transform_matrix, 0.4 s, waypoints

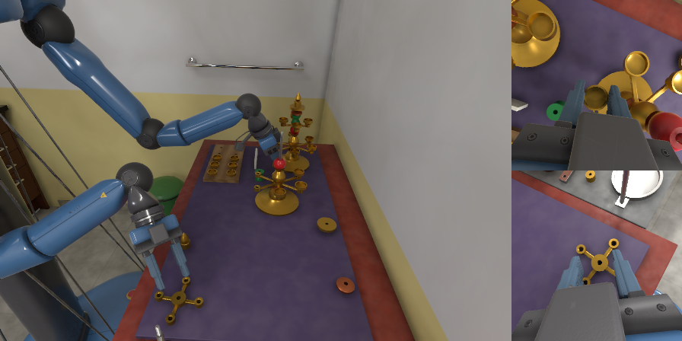R 349 -284 84, 27 -61 -74, -91 -40 0, 44. L 689 75 120, 47 -3 -88, -6 -100 0, 34. Base. Camera 430 -691 596, 19 82 -54, 98 -21 2
right matrix: 0.300 -0.914 0.271 0.349 -0.680 -0.405 -0.611 -0.284 0.669 -0.001 -0.744 0.084; gripper: 0.044
left matrix: 0.880 -0.059 0.472 0.689 -0.052 -0.998 -0.027 0.075 0.472 -0.001 -0.881 0.120; gripper: 0.034
base: 0.000 0.000 0.000

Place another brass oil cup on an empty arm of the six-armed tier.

left matrix: 0.880 -0.059 0.471 0.689 -0.052 -0.998 -0.027 0.076 0.472 -0.001 -0.882 0.118; gripper: 0.045
